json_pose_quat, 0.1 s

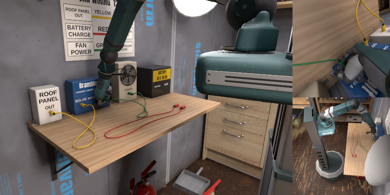R 641 -142 36, 24 -65 -72, 23 76 -61, 2, tips 18 34 105, 18 58 107, 7 45 63. Base. Camera 32 614 322, 44 -85 -27, -89 -46 1
{"arm": {"position": [0.641, -0.142, 0.036], "rotation": [0.155, 0.068, 0.925, -0.339], "gripper": 0.002, "thumb": [0.018, 0.034, 0.105], "index": [0.018, 0.058, 0.107], "middle": [0.007, 0.045, 0.063]}, "base": [0.000, 0.000, 0.000]}

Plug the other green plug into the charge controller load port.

{"arm": {"position": [0.642, -0.142, 0.039], "rotation": [0.158, 0.071, 0.925, -0.339], "gripper": 0.000, "thumb": [0.018, 0.039, 0.104], "index": [0.019, 0.052, 0.105]}}
